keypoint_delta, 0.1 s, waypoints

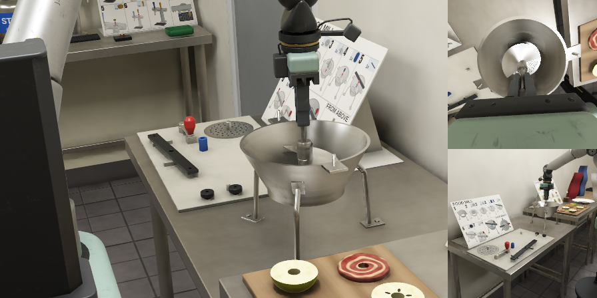R 108 421 1218, 0 100 0, 3 0 -100, 10. Base. Camera 1434, -2 36 93, 100 7 0

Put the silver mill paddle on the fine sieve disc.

R500503499500499491500499510 B499500500
